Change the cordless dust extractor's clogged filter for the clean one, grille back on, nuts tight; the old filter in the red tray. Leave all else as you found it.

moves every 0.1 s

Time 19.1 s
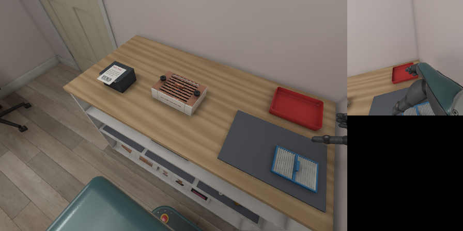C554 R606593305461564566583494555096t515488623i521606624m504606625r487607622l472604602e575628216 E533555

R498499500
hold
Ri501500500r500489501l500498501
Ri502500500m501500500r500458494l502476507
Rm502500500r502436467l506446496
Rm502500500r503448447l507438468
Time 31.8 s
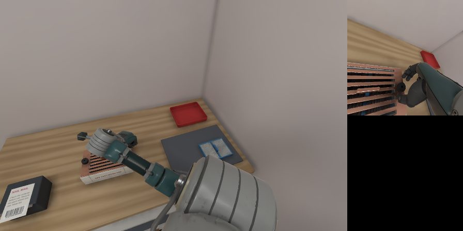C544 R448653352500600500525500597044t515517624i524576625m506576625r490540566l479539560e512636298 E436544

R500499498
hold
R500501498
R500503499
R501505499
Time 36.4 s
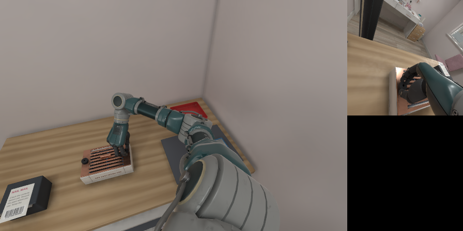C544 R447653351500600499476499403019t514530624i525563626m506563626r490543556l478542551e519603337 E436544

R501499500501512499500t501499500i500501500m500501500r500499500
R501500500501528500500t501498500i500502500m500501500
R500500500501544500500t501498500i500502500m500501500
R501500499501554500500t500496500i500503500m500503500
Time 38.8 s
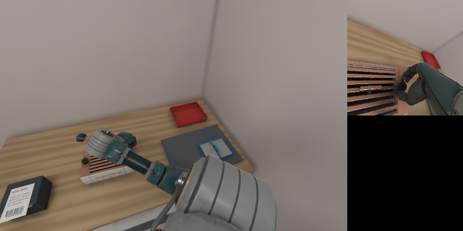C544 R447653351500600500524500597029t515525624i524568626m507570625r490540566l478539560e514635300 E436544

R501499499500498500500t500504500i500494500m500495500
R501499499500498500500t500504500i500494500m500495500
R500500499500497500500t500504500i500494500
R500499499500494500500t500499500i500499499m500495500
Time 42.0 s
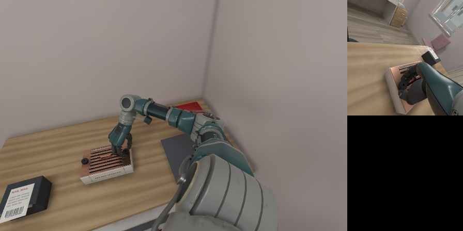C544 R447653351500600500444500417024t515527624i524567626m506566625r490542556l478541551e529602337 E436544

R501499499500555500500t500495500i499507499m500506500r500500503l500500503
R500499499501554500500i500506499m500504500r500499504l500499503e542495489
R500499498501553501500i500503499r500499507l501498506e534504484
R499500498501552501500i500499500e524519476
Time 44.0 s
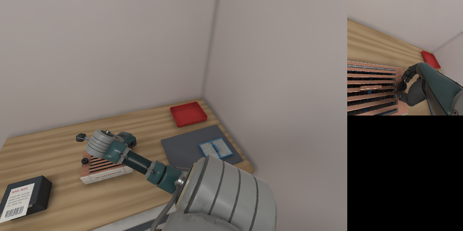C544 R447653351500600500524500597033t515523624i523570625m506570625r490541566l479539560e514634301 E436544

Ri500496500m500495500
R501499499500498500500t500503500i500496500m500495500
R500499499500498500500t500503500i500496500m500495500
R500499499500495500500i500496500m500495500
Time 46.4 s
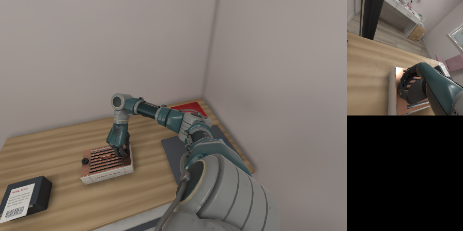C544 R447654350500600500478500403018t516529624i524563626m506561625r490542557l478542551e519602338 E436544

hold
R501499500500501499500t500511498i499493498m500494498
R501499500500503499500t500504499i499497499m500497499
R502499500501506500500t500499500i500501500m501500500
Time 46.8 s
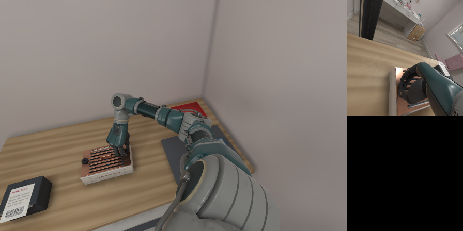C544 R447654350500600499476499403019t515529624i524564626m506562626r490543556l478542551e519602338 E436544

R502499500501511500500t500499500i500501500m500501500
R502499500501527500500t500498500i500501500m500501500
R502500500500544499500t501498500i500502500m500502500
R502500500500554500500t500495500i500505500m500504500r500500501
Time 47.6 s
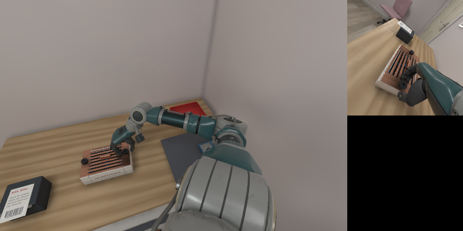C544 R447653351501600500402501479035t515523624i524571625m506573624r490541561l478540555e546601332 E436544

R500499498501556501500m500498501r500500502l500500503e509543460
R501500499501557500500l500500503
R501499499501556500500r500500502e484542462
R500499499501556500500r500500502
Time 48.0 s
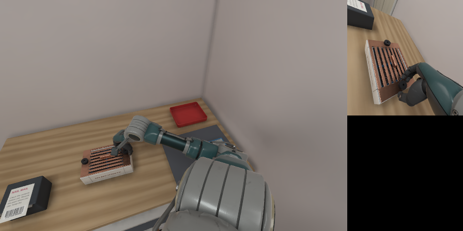C544 R447653351500600499420500560034t515522624i524572626m506571625r490541563l478539559e546618316 E436544

R499499498501556500500r500500502l501500501
R499499498501556500500r500500502
R499498498501556499500
R499499497500556499500r500499501
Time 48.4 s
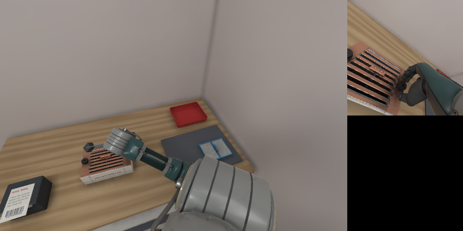C544 R447653351499600500485500599034t515523624i524572626m506571625r490541565l479539559e528632303 E436544

R499498496500552499500
R499499497501534499500
R500499497501515499500
hold
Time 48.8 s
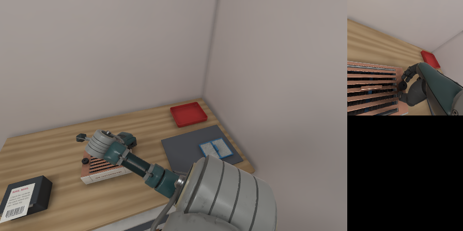C544 R447653351500600500526500597034t515523624i524572626m506571625r490540566l479539559e513636297 E436544

hold
R500499499500498500500t500502501i499495500m500497500e502498505
R500500500t500504501i499493500m500495500
R500500500500498500500t500504500m500495500
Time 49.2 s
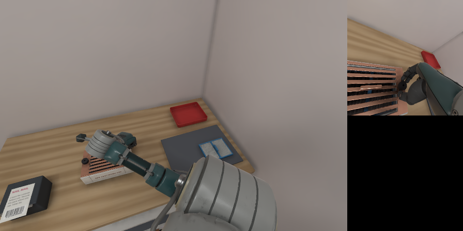C544 R447653351500600500524500597028t515525625i523567626m506568625r490540566l479539559e513635298 E436544

R500499500500498500500t500506500i500493500m500495500
R500499499500498500500t500506500i500493500m500495500
R501499499500497500500t500505500i500498500m500495500
R501500498500495500500t500503499i500496499m500499499
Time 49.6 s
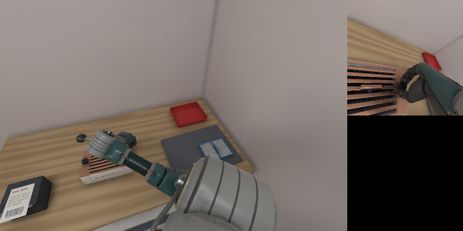C544 R447653351500600500520500598021t515528625i524564626m506564626r490540566l479539559e514635298 E436544

R501500498500489500500t501508497i499494498m500497498r500501499l500500499
R501500499500473500500t500511496i499492497m500495497r500500497l501500497
R501501500500456500500t500510497m500495498
R501501500500447500500r500500497e556481525
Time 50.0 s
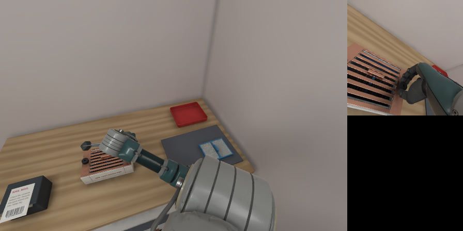C544 R447653351500600500477500597019t516529624i524562625m506564625r490540563l479539557e525634302 E436544

R501501500500445500500t500512497r500500497l501500497
R501501500499445500500t500513496i499493498m500495498
R501501500499445500500t499515496r500500497
R501501500499445500500r500501497l500500498
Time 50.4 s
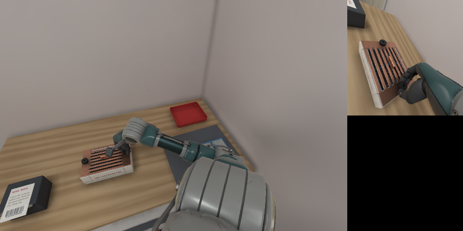C544 R446653351501600500416501554018t516529624i524562625m506563624r490540560l479539554e543621315 E436544

R501501500500446501500t499514496i498492498l500500498
R500501500499446501500r500501498e506460535
R500501500499445500500r500501498l500501498
R500501500499445500500e477484523
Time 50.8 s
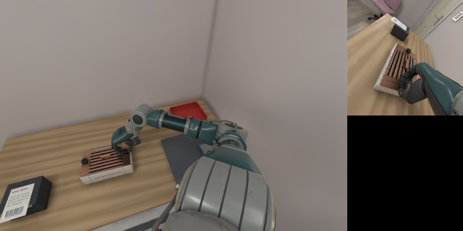C544 R446653351501600500402501481018t516530624i524562626m506564624r490541557l479540552e546605329 E436544

R500501500499445500500
R500501500499445501500r499501499l500501499
R500500500499445500500
R500500500500445500500
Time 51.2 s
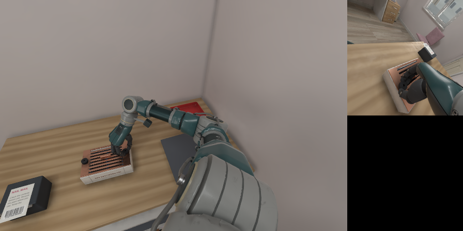C544 R446653351500600500442500419018t516530624i524562626m506564624r490542556l478541551e531603335 E436544

R500500500500448500500
R500500499499466500500
R500500499500486499500
hold
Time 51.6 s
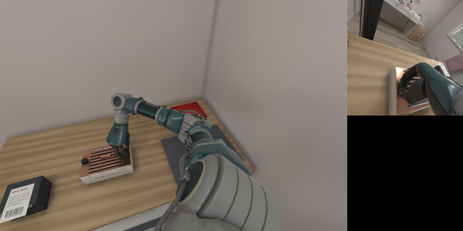C544 R447653351500600500478500403018t516530624i524563626m506564625r490542556l478541551e519602337 E436544

hold
R500500500500501500500t498510498i499493498m500496499r500501500
R500499500500502500500t499503499i500498499m500498499
R500499500500506500500t500499500i500501500m500501500r500499500
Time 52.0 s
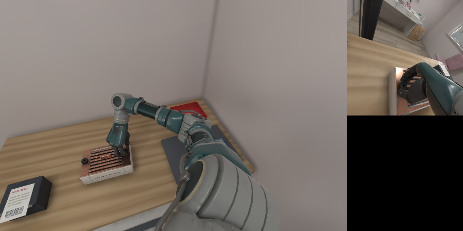C544 R446653351500600500476500403020t516529624i524563626m506565625r490543556l478541551e519602337 E436544

R500499500500511500500t500499500i500501500m500501500r500499500
R501500500501527500500t500498500i499501500m500502500
R501500499501544500500t500497500i499502500m500502500
R502499499501553500500t500494500i499506499m500505500r500500501l500499501
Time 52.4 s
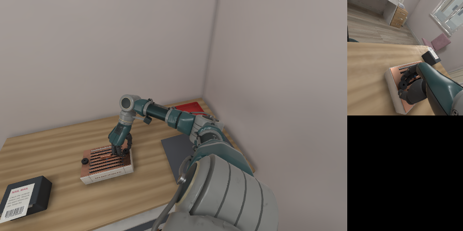C544 R447653351501600500436500423025t516527624i524566626m506567625r490542556l478541551e529603336 E436544

R501499499501555501500i499507499r500498503l500499503
R500499499501554501500t499497500i500505499r500499506l501498506e543499486
R500499498500553501500r500499504e534505483
R500499497500552500500t499499500i500499500r500500503e522522473
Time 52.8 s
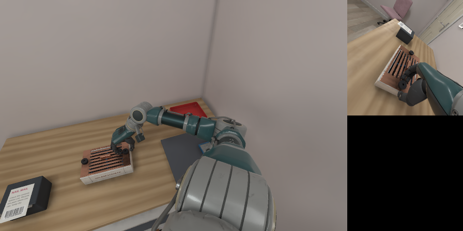C544 R447653351500600500403500478034t515523624i524572625m506571625r490540561l479539556e545603331 E436544

R500500497501553500500r500500502l500500502e511533468
R500500498501554500500r500500502
R500500498501555500500r500500502l500500502e487541464
R500499499501555500500r500500502
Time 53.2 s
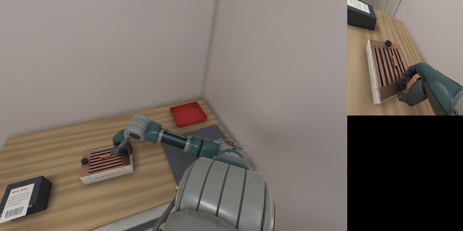C544 R447653351500600500418500558034t515522624i523571625m506571625r490540564l478539558e546617318 E436544

R500499498501556500500r500500502l501500502
R500500498501556499500r500500502
R499500497500556499500
R499499497500555499500
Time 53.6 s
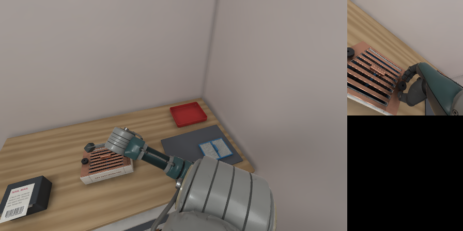C544 R447653351499600500482500598034t515522624i523571625m506571625r490540566l479539560e529632304 E436544

R498499496500554499500
R499499496500538499500
R499499496500517498500
R501499498500504498500
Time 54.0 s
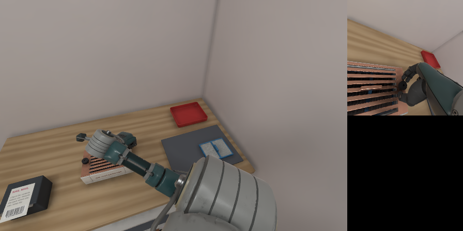C544 R447653351500600500525500597034t515522624i523571625m506571625r490540566l479539560e513636298 E436544

hold
Rt500501500i500499500m500499500
R500500498500499500500t500504500i500496500m500496500
R500500499500498500500
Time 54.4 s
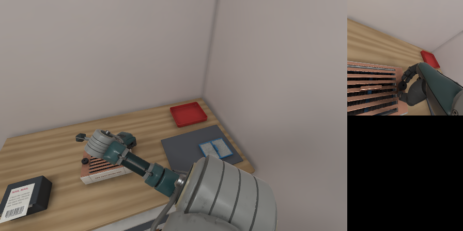C544 R447653351500600500525500597030t515524624i523569625m506569625r490540566l479539560e512635298 E436544

R501500500500497500500t500504500i500496500m500496500
Rt500504500i500496500m500496500
R501499499500498500500i500496500m500496500
R500499499500498500500t500504500i500496500m500496500
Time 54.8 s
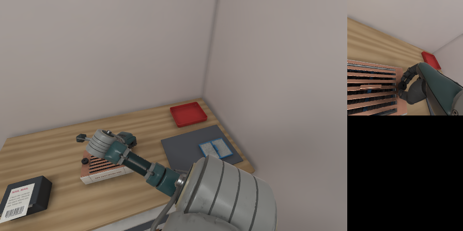C544 R447653351500600500522500598022t515528624i523565625m506565625r490540566l479539560e513635298 E436544

R500499499500495500500t500499500i500498500m500501500
R500499499500491500500t500505499m500498499r500500499l500500499
R501500499500476500500t501510497i500497499m500496498r500500497l500500498e528495511
R501501499500459500500t501513496i499495498m500494498l501500497
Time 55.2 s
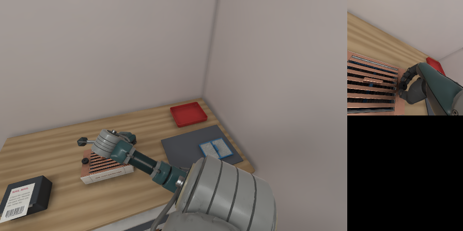C544 R447653351500600500506500600020t516529624i524564625m506564625r490540565l479539559e519635300 E436544

R502501500500449500500r500500497
R501501500499446501500t499513496i499495498r500500497l501501497
R501501501499445500500r500500497e551467532
R501501501499445500500r500500497l500500498
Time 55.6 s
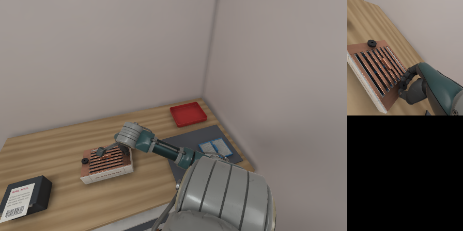C544 R447653351501600500430501572019t517529624i523563625m506563624r490540561l479540555e539626311 E436544

R501501501500445501500t498512497r500500497l500500498
R500501500499445501500
R500501500499446500500r500501497l500501498e508458536
R500501501499447500500
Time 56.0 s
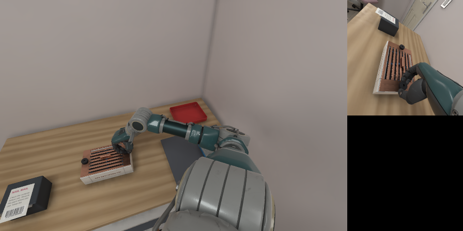C544 R446653351501600500400501504019t517529624i523563625m506563624r490540558l479540553e548608326 E436544

R500501501499447501500e482482523
R500501500499446501500r500501499l500501499
R500501500499445501500
R500501500499445500500
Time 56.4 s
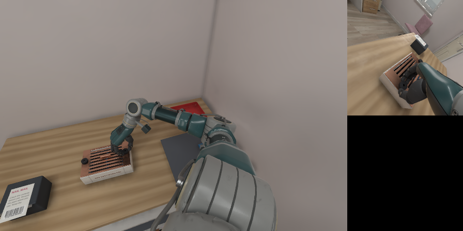C544 R446653351500600500424500435019t517530624i523564625m506563625r490541557l478541552e538603334 E436544

R500500499499445500500t497512497m500495498r499501499l500501499
R500500499500445500500
R500500499500460500500
R500500499500480499500
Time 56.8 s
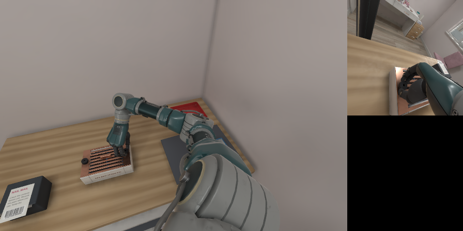C544 R447653351499600500476500403019t516530624i524564625m506564625r490542556l478542551e520602337 E436544

hold
hold
R500500499500501500500t498510497r500501500
R500499499500503500500t499504499i500498500m500497499
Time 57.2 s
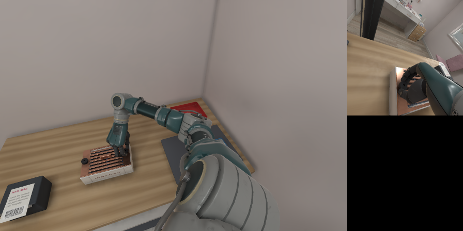C544 R447653351500600500477500403019t515530624i524564625m506564625r490542556l478542551e519602337 E436544

R500499500500506500500t500499500i500501500m500501500r500499500
R500499500500511500500i500501500r500499500
R500500499501527500500t500498500i500502500m500501500
R501500499501544500500t500498500i500502500m500502500
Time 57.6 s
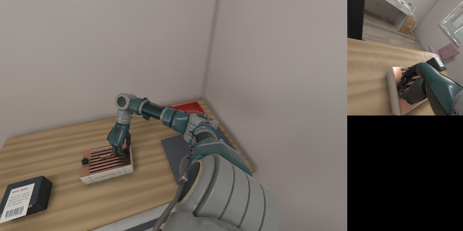C544 R447653351500600500460500408023t515529624i524566625m506566625r490542556l478542551e524603337 E436544

R502499499501553500500t500496500i500503500m500504500
R502499499500555501500t500496500i499503500e548499488
R500499498501554501500
R500500498501553501500t500498500m500501500r500499502l500498504e535503484
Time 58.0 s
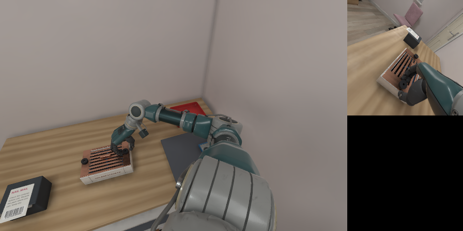C544 R447653351501600500405501469031t515524624i523570625m506570625r490542556l478542551e542602333 E436544

R500499498501552501500t500498500i500501500m500501500r500499506l500499503e523520475
R500500498500553500500l501498506e511534467
R500500498500554500500l501500503
R500500498501555500500r500500502l500500503e487541464
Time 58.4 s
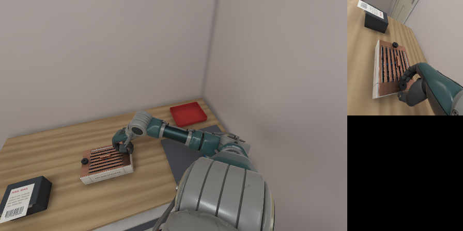C544 R447653351500600500409500541033t515523624i523571625m506571625r490541562l478540556e548612322 E436544

R500500498501556500500i500501500r500500502l500500502
R500499498501556500500r500500502
R500499497500556499500r500500502
R499499497500555499500r500500502l501500501
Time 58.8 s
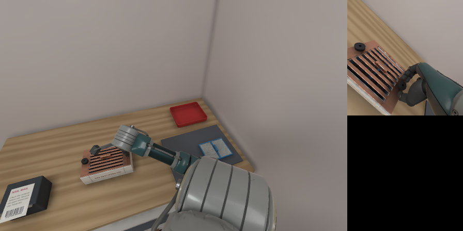C544 R447653351499600500455500589033t515523624i523571625m506571625r490540564l478540558e535628307 E436544

R499500497500555499500r500500502
R499499497500554499500
R499499496500538498500l500499501
R499499496500518498500
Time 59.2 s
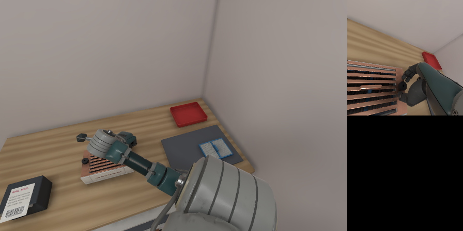C544 R447653351499600500524500597033t515523624i523571625m506571625r490540566l479539559e515635299 E436544

hold
hold
R500500499500498500500i500499500m500499500
R500500499500497500500t500504500i500496500m500496500
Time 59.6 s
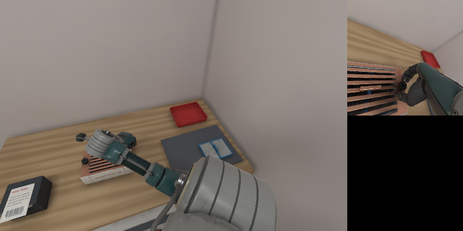C544 R447653351500600500524500597033t515523624i523571625m506570625r490540566l478539560e513635298 E436544

R500500499
R500499499500498500500i500496500m500496500
R500499499500498500500t500503500i500496500m500496500
R500499499500497500500i500496500m500496500
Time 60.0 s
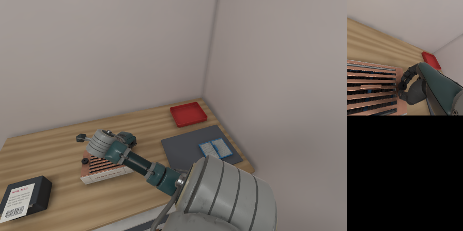C544 R447653351500600500522500598024t515527624i523566625m506565625r490540566l478539560e514635299 E436544

R500500498500495500500t500503500i500496500m500496500
R501500499500489500500t500498500i500496500m500501500
R501500499500473500500t500499500i501500500m500499500e531494512
R501501500500456500500t500505499i500498499m500497499r500500499l500500499
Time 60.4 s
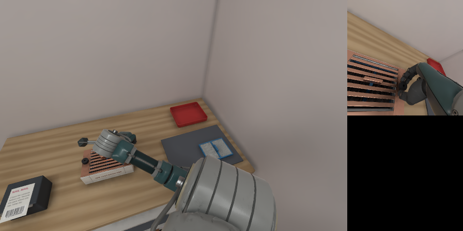C544 R447653351500600500504500600023t515526624i524564626m506565625r490540566l478539560e520634301 E436544

R501501500500447500500t501512497i499495498m500494498r500500497l501500497
R501500499499445500500t501514497i499493498m500494498
R500500499499445500500r500500497l501501497e549465533
R500500499499445501500t499512497i499493498m499495498r500500497l501501497
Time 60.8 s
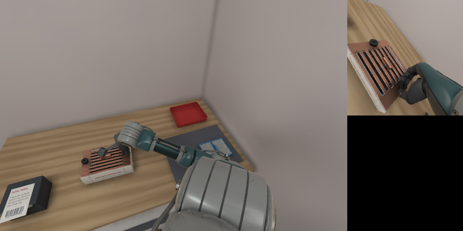C544 R447653351501600500428501569019t516529624i524564625m507562625r490540563l479540556e540625312 E436544

R500500499499445501500
R500500499499446501500r500500497l500500498
R500500499500447501500r500501497l500500498e506461534
R501500500499447501500
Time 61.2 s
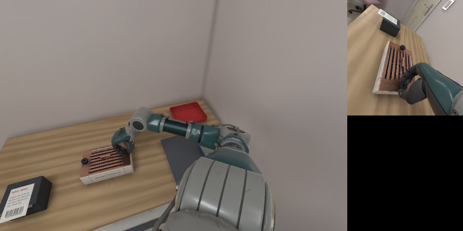C544 R446653350500600500400500501019t516529624i524563625m505562624r490541559l479540553e548607326 E436544

R501500500499446500500r500501497l500501498e479485521
R500500500499446500500
R500499499499445501500
R500499499499445500500r500501499l500501499
